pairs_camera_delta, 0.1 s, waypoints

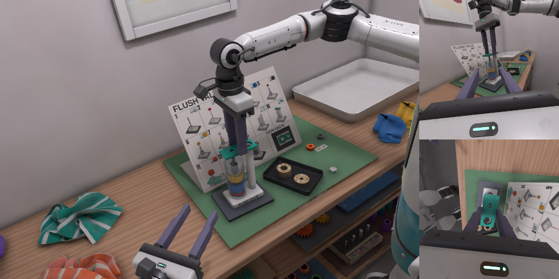R 78 17 812, 15 82 55, -42 -44 79, 42. L -23 170 673, 41 -56 72, 90 12 -42, 60. Base. Camera 682, -15 -82 -55

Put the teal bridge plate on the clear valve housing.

R: position x=+5 y=+25 z=+16 rotation rx=-0.1 ry=+0.0 rz=+0.3 grip=-3 | L: position x=+0 y=+0 z=+1 rotation rx=-0.4 ry=-0.1 rz=+0.2 | base forward=+0 left=+0 turn_left=+0.0
